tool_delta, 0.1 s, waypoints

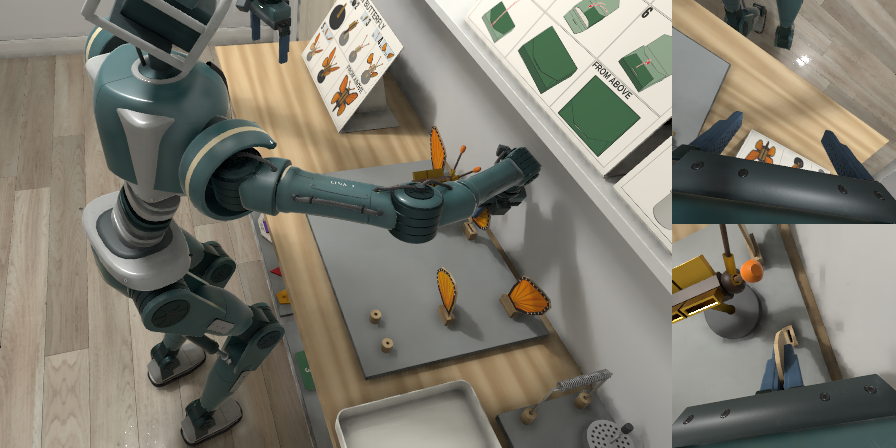R 419 889 898, -7 95 31, 99 2 17, 3. L -91 723 1253, 0 100 0, -61 0 79, 110. Base. Camera 1003, 7 73 68, 99 -10 0

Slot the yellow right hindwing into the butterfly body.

R506491490499506516497 L500500499500500500500 B500500500
